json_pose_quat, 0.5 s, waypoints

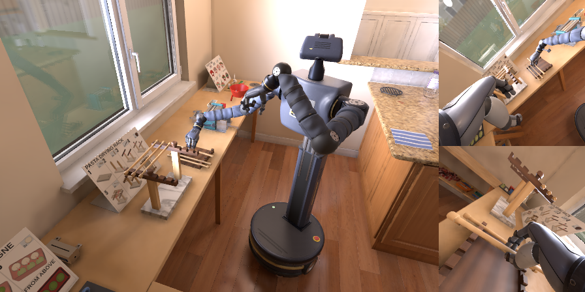R 411 -556 73, 31 14 -94, 85 40 34, 8, tips 15 35 124, 24 57 126, 6 58 125, -10 40 59, -21 40 53. L 393 -71 533, 0 0 -100, -36 93 0, 45, tips 15 -17 124, 24 -77 125, 6 -77 125, -10 -40 66, -21 -39 59. Base. Camera 1200 636 1059, -54 -63 -56, -76 65 0
{"right": {"position": [0.411, -0.556, 0.073], "rotation": [0.095, 0.529, 0.831, 0.142], "gripper": 0.008, "thumb": [0.015, 0.035, 0.124], "index": [0.024, 0.057, 0.126], "middle": [0.006, 0.058, 0.125], "ring": [-0.010, 0.040, 0.059], "little": [-0.021, 0.040, 0.053]}, "left": {"position": [0.393, -0.071, 0.533], "rotation": [0.002, -0.185, 0.983, 0.000], "gripper": 0.045, "thumb": [0.015, -0.017, 0.124], "index": [0.024, -0.077, 0.125], "middle": [0.006, -0.077, 0.125], "ring": [-0.010, -0.040, 0.066], "little": [-0.021, -0.039, 0.059]}, "base": [0.000, 0.000, 0.000]}

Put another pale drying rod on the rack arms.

{"right": {"position": [0.411, -0.554, 0.077], "rotation": [0.096, 0.531, 0.830, 0.144], "gripper": 0.000, "thumb": [0.015, 0.043, 0.122], "index": [0.023, 0.053, 0.124], "middle": [0.006, 0.055, 0.124], "ring": [-0.010, 0.042, 0.057], "little": [-0.021, 0.041, 0.052]}, "left": {"gripper": 0.046, "thumb": [0.015, -0.016, 0.124], "index": [0.024, -0.077, 0.126]}}
